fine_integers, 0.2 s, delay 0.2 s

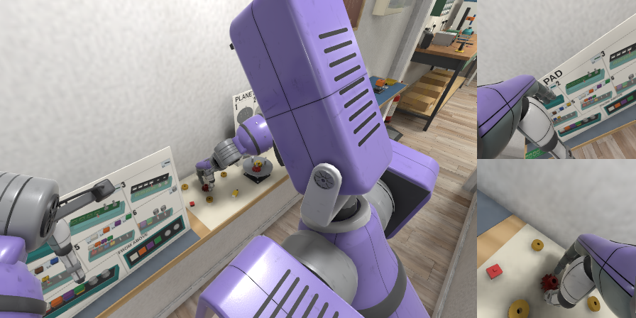R 551 -145 905, 0 0 -100, 100 -9 0, 18, tips 15 24 125, 15 70 126, 7 43 74, -10 40 66. L 391 308 1173, 0 0 -100, -100 0 0, 96, tips 15 12 123, 21 -106 124, 4 -106 125, -13 -107 122. Base. Camera 33 302 1544, 50 -62 -61, -76 -65 3
55126,-14537,90527,-23198,-21156,-30,1811,1500,2355,12458,1527,7001,12554,655,4331,7428,-1023,4012,6604,39103,30813,117322,-22220,22203,-6,9600,1501,1197,12309,2112,-10564,12424,400,-10618,12530,-1256,-10691,12154,0,0,0

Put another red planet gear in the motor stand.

55106,-14540,90550,-23199,-21151,-37,862,1500,2955,12458,1528,6329,12559,569,4344,7371,-1025,4012,6613,39098,30824,117322,-22217,22200,1,9600,1501,1197,12309,2112,-10564,12424,400,-10618,12530,-1256,-10691,12154,-1,-10,0
